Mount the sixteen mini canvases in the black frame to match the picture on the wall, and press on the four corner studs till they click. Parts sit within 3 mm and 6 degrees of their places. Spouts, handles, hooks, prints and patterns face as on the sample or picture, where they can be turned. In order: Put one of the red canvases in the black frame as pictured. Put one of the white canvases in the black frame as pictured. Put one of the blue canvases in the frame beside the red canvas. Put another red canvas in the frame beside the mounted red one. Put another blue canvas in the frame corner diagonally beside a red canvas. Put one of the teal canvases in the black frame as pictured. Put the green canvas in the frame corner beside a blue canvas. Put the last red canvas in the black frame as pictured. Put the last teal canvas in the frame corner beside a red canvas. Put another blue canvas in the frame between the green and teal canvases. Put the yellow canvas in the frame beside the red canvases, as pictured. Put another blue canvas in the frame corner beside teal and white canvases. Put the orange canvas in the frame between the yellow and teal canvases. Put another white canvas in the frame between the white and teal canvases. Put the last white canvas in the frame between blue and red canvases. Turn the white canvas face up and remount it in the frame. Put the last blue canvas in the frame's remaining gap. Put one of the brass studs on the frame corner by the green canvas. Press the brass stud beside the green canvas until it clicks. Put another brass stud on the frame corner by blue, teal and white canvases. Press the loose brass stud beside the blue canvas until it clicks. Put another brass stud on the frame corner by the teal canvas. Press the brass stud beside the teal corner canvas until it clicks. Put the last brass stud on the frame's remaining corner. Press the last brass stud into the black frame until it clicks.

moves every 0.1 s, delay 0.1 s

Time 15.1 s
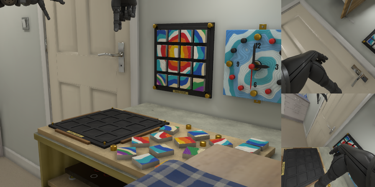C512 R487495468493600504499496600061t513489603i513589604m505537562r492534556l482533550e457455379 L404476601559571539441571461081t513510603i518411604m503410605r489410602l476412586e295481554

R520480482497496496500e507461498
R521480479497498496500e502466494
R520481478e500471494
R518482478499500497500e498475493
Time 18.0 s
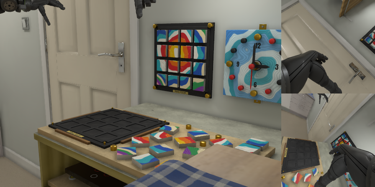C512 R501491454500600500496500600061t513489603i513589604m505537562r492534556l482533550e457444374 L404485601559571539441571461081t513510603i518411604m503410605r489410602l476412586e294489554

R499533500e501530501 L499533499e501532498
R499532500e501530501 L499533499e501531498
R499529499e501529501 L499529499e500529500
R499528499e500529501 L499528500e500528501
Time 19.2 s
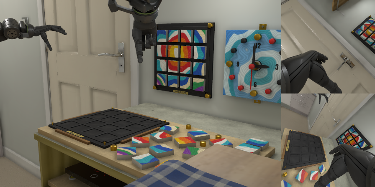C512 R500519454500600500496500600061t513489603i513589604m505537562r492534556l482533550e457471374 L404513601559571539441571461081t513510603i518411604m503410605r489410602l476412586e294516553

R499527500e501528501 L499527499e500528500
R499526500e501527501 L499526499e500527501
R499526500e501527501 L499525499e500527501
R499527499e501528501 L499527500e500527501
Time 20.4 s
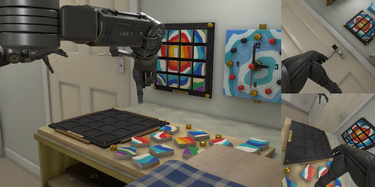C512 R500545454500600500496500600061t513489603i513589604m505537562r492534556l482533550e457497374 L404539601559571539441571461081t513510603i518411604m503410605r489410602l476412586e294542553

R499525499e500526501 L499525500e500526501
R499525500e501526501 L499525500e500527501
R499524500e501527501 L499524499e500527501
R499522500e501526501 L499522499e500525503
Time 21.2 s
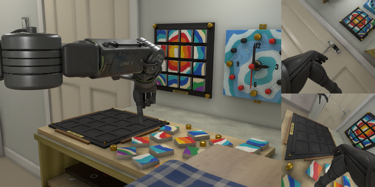C512 R500558454500600500496500600061t513489603i513589604m505537562r492534556l482533550e457511374 L404552601559571539441571461081t513510603i518411604m503410605r489410602l476412586e294556554

hold
hold
Ri500498501
R499502500t500506501i500490501
R499505500t500511501i500489501
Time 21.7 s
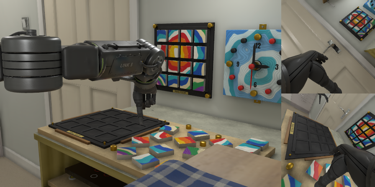C512 R500558454500600500496500600057t513491604i513585605m505537562r492534556l482533550e457512374 L404552601559571539441571461081t513510603i518411604m503410605r489410602l476412586e294556554

R499509500t500512501i500494500
R499512500t500505500i500495500
R499515500t500505500
R499516500t500510500i500488500m500500499r500500499l501500499
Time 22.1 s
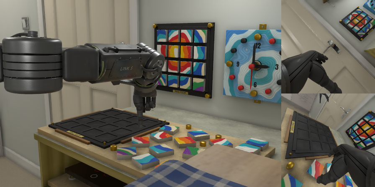C512 R500562454500600500496500600042t513502604i513576605m505537562r492534556l482533550e457513374 L404552601559571539441571461081t513510603i518411604m503410605r489410602l476412586e294556554

R499517499t500502500i500499500m501500500r500499500
R499518499t500499500m501500500
R500516500t500497500m500500501
R500514500l500500501
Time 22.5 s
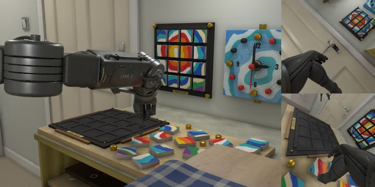C512 R500567454500600500496500600039t513504605i513574605m506537562r492533555l482533550e457514375 L404552601559571539441571461081t513510603i518411604m503410605r489410602l476412586e294556554

R499511500r500501500
R499507499
R499504499
hold
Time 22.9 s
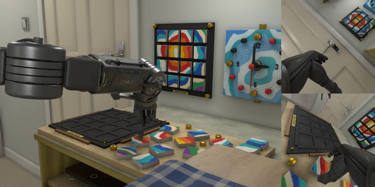C512 R501570454500600500496500600039t513504605i513574605m505537563r492534556l482533550e457515375 L404552601559571539441571461081t513510603i518411604m503410605r489410602l476412586e294556554

hold
hold
R499506500
R499512500
R499514500
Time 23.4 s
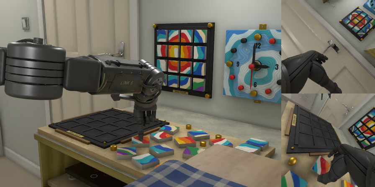C512 R500571454500600500496500600039t513504605i513574605m505537563r492534556l482533550e457515375 L404552601559571539441571461081t513510603i518411604m503410605r489410602l476412586e294556554

R499512500t500502500i500497500
R499509500t500504500i500494500
hold
R499503500t500504500i500495500
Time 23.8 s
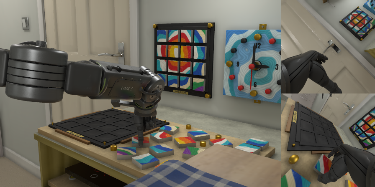C512 R500575454500600500496500600035t513506605i513570605m505537563r492534556l482533550e458516376 L404552601559571539441571461081t513510603i518411604m503410605r489410602l476412586e294556554

R499501500t500503500i500495500
Rt500499500i500499500
Rt500503500i500496500m500500499l500500499
Rt501509499i501492499m500500497r500500498l500500498
Rt500513499i501488499l501500498
R499498500m500500497r500500497l501500498
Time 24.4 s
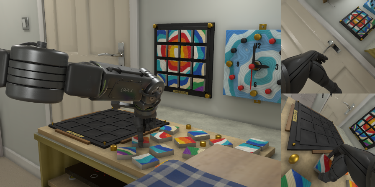C512 R500576455500600500496500600031t513509604i513567605m505537560r492534554l482533549e458517376 L404552601559571539441571461081t513510603i518411604m503410605r489410602l476412586e294556554

R499490500t500513499i501487498m500500497l501500498
R498480501t501513499r500500498
R494470505499496500500i501487498m500500497r500500498l500500498e502489501
R489466512499491500500
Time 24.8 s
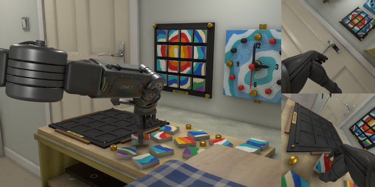C512 R500571455500600500495500600030t513509605i513566605m505537557r492534552l483533547e458515375 L404552601559571539441571461081t513510603i518411604m503410605r489410602l476412586e294556554

R480469523500484500500m500500497r500500498l500500498
R473476532500478500500
R466485540500472500500m500500498r500500498l500501498
R462492544500469500500
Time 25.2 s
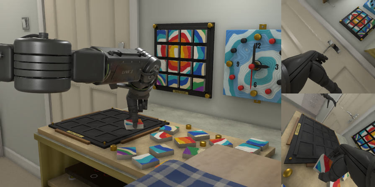C512 R493563464500600499474501597030t513509605i512566605m505537554r492534550l482533544e461513381 L404552601559571539441571461081t513510603i518411604m503410605r489410602l476412586e294556554

R460497547500467500500e520500540
R460499547500467501500m500501499r500501499l500501499e519500545
R462503543500469501500e517501545
R467509538500473501500
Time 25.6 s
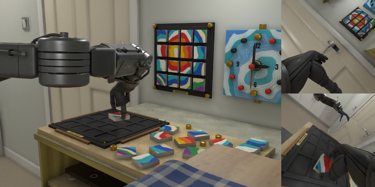C512 R481563478500600499442501581031t513509605i512566605m505538553r492534548l482534543e467513394 L404552601559571539441571461081t513510603i518411604m503410605r489410602l476412586e294556554

R474516529501479500500
R482519520501485500500r499501499l500501500
R489515511
R494509505
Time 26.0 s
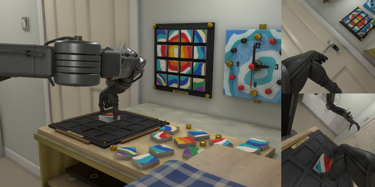C512 R474568486500600500427500569031t513509605i512566605m505538553r491535547l482535543e469516403 L404552601559571539441571461081t513510603i518411604m503410605r489410602l476412586e294556554

hold
hold
hold
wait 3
R500500498
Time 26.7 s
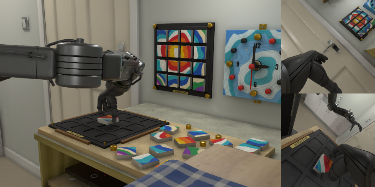C512 R473569487500600500426500568031t513509605i512566605m505538553r491535547l482535543e469516404 L404552601559571539441571461081t513510603i518411604m503410605r489410602l476412586e294556554

hold
hold
R500499499
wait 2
R499506500500499500500
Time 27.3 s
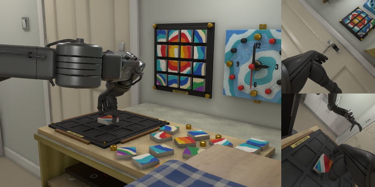C512 R473569487500600500427500568031t513509605i512566605m505538553r491535547l482535543e469516404 L404552601559571539441571461081t513510603i518411604m503410605r489410602l476412586e294556554

R499513500
R499515500
R500512499t500510499i501491499r500501500
R500507499t500503500i500497500r500501500
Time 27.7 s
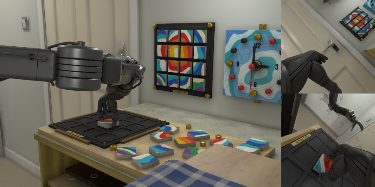C512 R473573487500600500426500567031t513509604i512566605m505538553r491536547l482535543e469518404 L404552601559571539441571461081t513510603i518411604m503410605r489410602l476412586e294556554

R499504499t500499500i500501500r500499500
Rt500499500i500501500r500499500
Rt500498500i500502500
Rt500498500i500502500
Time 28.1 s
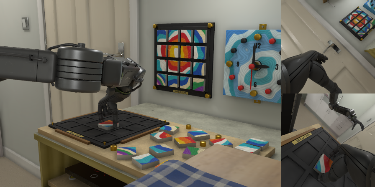C512 R473574487500600500426500567034t513506604i512568605m505538553r491535547l482535543e469519404 L404552601559571539441571461081t513510603i518411604m503410605r489410602l476412586e294556554

Rt500495500i500507500m500500501r500500501l500499501
Rt500497500i500508500m500499505r500498502l500500502
Rt500499500i500508500m500498506r500499505l500499503
Rt500501500m500499506l501498505
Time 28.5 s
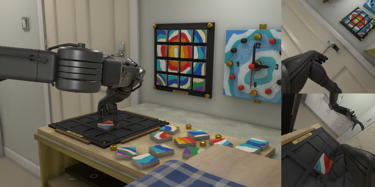C512 R473574487500600500426500567040t513503605i512576605m505537557r491534550l481535545e469519404 L404552601559571539441571461081t513510603i518411604m503410605r489410602l476412586e294556554

Ri500499500m500500505
Rt500502500r500500504l501499504
Rt500506500i500493500m500500501r500500502l500500501
Rt500511500i501489500m500500498r500501499l500500498
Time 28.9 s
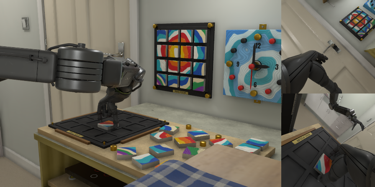C512 R473574487500600500426500567038t513505604i512574605m505536562r491534555l482533550e469519404 L404552601559571539441571461081t513510603i518411604m503410605r489410602l476412586e294556554

Ri501490500m500500497r500500497
Ri501493500
Rm500500497r500500498l501501498
R500499499t500503500i500497500r500501498
R500491499i500498500r500501499l500501499
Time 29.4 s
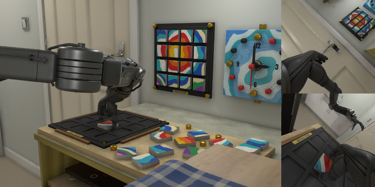C512 R473574487500600500426500567030t513510605i513569605m505537558r491534551l482533546e469519404 L404552601559571539441571461081t513510603i518411604m503410605r489410602l476412586e294556554

R501481499t500502500i500499500m500500501r500500501l500500501
R507475495500501500500t500500499i500501500m500500502
R516474490500503500500m500500503r500500502l500499502e499486493
R530478483500506500500i500499500r500500502
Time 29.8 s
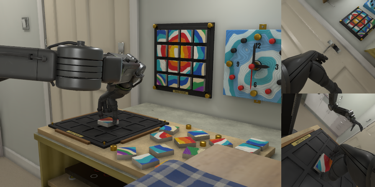C512 R475569486500600500426500568032t512509604i513571605m505536559r492534552l482534547e469516403 L404552601559571539441571461081t513510603i518411604m503410605r489410602l476412586e294556554

R541483477500509500500l500500502
R551490471500511500500t500501501m500500501
R558495467500513500500r500500501
R561498465500513500500
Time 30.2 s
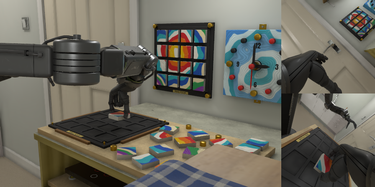C512 R488564479500600500433500574032t512509604i513570605m505536560r492534554l482533549e469514400 L404552601559571539441571461081t513510603i518411604m503410605r489410602l476412586e294556554

R561500465500513499500e502497504
R557504468500512499500e503495510
R550509472500511499500e503498513
R538517478500508499500
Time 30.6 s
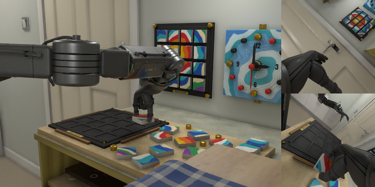C512 R507564469499600500444499583032t512509605i513570605m505536561r492534554l482533549e469514402 L404552601559571539441571461081t513510603i518411604m503410605r489410602l476412586e294556554

R527522484499506499500
R515518491 L499499499
hold
R502504498
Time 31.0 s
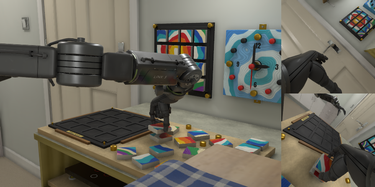C512 R516570464499600500449500586032t512509605i513570605m505536561r492534554l482533549e470516405 L404552601559571539441571461081t513510603i518411604m503410605r489410602l476412586e294556554

hold
R499500499500500499500
hold
hold
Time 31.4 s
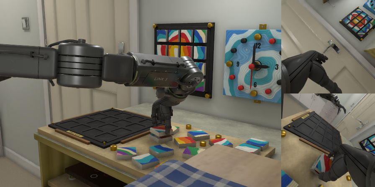C512 R516571464500600500450500586032t512509605i513570605m505536561r492534554l482533549e470516405 L404552601559571539441571461081t513510603i518411604m503410605r489410602l476412586e294556554

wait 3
R499499500
hold
hold
R499499500t500506499i500494500
Rt501511499i501490500m500500498r500500498l501500498
Rt501513498i501487499m500500497
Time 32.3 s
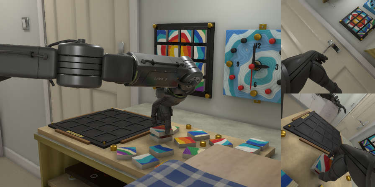C512 R516571464500600500450501586030t512510605i513569605m505536561r492534554l482533549e470516405 L404552601559571539441571461081t513510603i518411604m503410605r489410602l476412586e294556554

Rr500500498
R499494500t501513498i501487498m500500497r500500498l500500498
R499485499r500500498
R495479502500499500500m500500497r500500498l500500498
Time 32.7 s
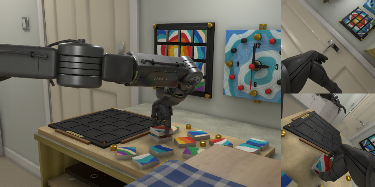C512 R516570464500600500450501586029t513511604i513569605m505536557r492534551l482533546e470516405 L404552601559571539441571461081t513510603i518411604m503410605r489410602l476412586e294556554

R487479505500498500500
R475482512500496500500m500500498r500500498l500501498
R463487519500493500500e498492488
R452491525500490501500e498493490
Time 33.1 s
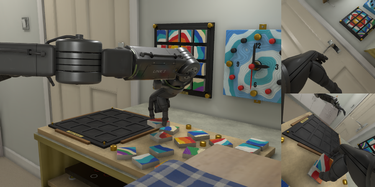C512 R512564467501600499447501585029t513511604i513569605m505536554r492534549l482534544e469513402 L404552601559571539441571461081t513510603i518411604m503410605r489410602l476412586e294556554

R444495529501488501500m500501499r500501499l500501499e498495493
R438498532501487501500e498497497
R436499533501487501500e501498503
R438501532500488501500e502498508
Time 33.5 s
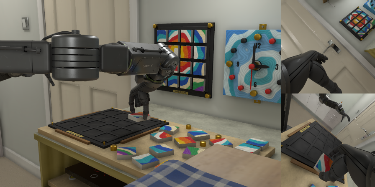C512 R495562476501600500437501578029t513511604i513569605m505537553r492535548l482535543e469512400 L404552601559571539441571461081t513510603i518411604m503410605r489410602l476412586e294556554

R443505529500489501500r500501499
R453512523500491500500
R465519517501493500500
R477519510501495501500
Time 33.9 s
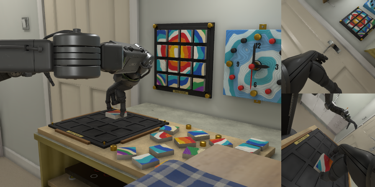C512 R479564484501600499429501571030t513511604i513569605m505537553r492536547l482535543e469512402 L404552601559571539441571461081t513510603i518411604m503410605r489410602l476412586e294556554

R487513505
R494506502
hold
hold
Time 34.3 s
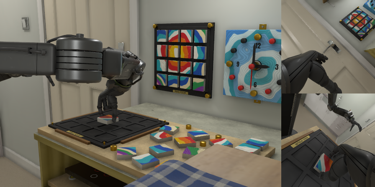C512 R473569487500600500426500568030t513511604i513569605m505537553r492536547l482535543e470514404 L404552601559571539441571461081t513510603i518411604m503410605r489410602l476412586e294556554

hold
R500506499
R500513498
R500515498
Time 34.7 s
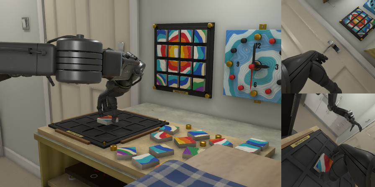C512 R473570487500600500426500568030t513511604i513569605m505537553r492536547l482535543e470515404 L404552601559571539441571461081t513510603i518411604m503410605r489410602l476412586e294556554

R500513498t500510499i500491499
R500507499500500499500t500503500i500497500
Rt500499500i500501500
Rt500499500
